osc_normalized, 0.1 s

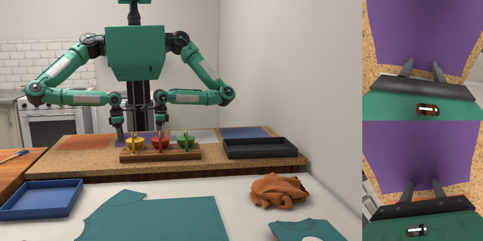R 296 -113 14, 1 8 -100, 100 -9 1, 50. L 314 91 17, 0 -8 -100, -100 9 -1, 50. Base. Camera 1919 -21 503, -96 14 -25, 15 99 -3

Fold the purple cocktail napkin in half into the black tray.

[0.000, 0.001, -0.005, 0.000, 0.000, 0.000, 0.10, 0.000, 0.000, -0.005, 0.000, 0.000, 0.000, 0.08, 0.000, 0.000, 0.000]
